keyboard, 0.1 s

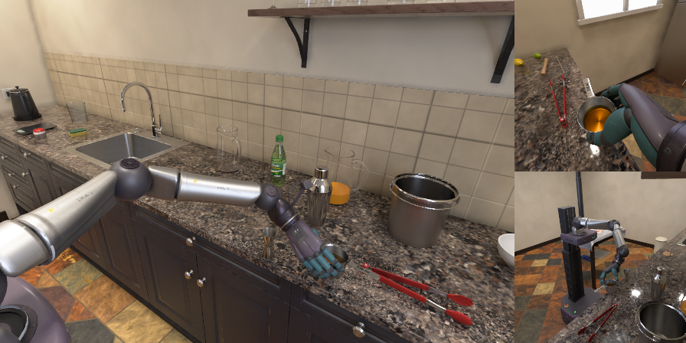R 201 551 609, 67 73 13, 21 -1 -98, 69, tips 15 6 124, 21 91 125, 4 90 125, -12 84 122, -27 86 110. Camera 638, 0 44 90, 100 -1 0

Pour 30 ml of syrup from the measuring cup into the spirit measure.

> a20 r8 s1 k1 q3 j1 x15
